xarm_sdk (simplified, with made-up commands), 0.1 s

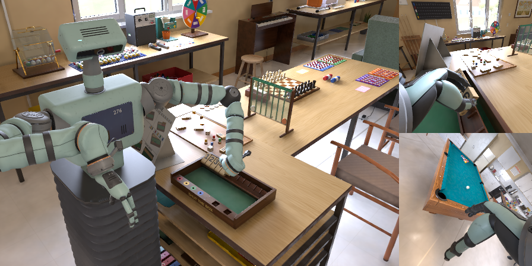R 433 -174 382, 0 0 -100, 100 0 0, 81, tips 13 -10 103, 20 89 104, 5 90 105. L 222 486 100, -9 65 -75, 100 5 -7, 22, tips 13 -22 104, 20 -57 105, 5 -57 105. Base. Camera 1021 -470 973, -63 60 -50, 68 73 1
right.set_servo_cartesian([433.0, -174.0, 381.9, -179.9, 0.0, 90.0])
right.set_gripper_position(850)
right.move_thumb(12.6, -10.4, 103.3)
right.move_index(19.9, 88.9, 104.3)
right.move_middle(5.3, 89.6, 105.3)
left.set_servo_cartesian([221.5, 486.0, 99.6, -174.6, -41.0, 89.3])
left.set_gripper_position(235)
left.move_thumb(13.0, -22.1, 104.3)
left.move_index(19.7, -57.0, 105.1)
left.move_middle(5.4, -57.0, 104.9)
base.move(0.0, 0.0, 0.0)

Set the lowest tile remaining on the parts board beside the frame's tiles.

right.set_servo_cartesian([434.1, -174.0, 381.2, -179.8, 0.1, 90.0])
right.move_thumb(12.6, -10.3, 103.3)
right.move_index(20.0, 88.9, 104.3)
right.move_middle(5.4, 89.6, 105.3)
left.set_servo_cartesian([225.2, 488.0, 91.5, -170.9, -41.1, 89.2])
left.set_gripper_position(80)
left.move_thumb(14.6, -35.2, 101.1)
left.move_index(19.1, -50.8, 103.5)
left.move_middle(5.1, -51.1, 103.0)
